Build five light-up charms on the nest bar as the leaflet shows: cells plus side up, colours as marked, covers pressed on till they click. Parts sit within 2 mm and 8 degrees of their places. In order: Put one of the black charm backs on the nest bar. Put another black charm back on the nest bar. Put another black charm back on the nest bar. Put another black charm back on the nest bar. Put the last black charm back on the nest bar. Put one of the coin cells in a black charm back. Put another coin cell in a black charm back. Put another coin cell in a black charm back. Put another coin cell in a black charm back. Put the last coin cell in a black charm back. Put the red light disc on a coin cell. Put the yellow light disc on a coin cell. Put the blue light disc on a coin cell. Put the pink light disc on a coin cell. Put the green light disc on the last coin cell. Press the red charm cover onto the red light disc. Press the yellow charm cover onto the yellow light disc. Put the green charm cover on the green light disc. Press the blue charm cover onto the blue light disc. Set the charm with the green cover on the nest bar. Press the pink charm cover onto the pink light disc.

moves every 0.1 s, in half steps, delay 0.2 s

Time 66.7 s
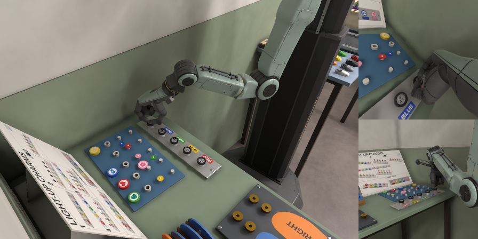C540 R475670447495599489408500539004t523539629i524572630m508552582r487550572e584641474

R500502500t500498500
Rt500497501i500502500
Rt500497501
Rt500497501i500502500
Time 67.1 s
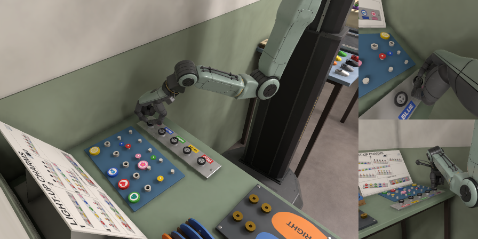C540 R475670447495599489408500539004t523539628i524572630m508552582r487550572e584642474

Rt500497501
Rt500496501i500501500
R500496500t500496501
R498490498500498500500t500496501
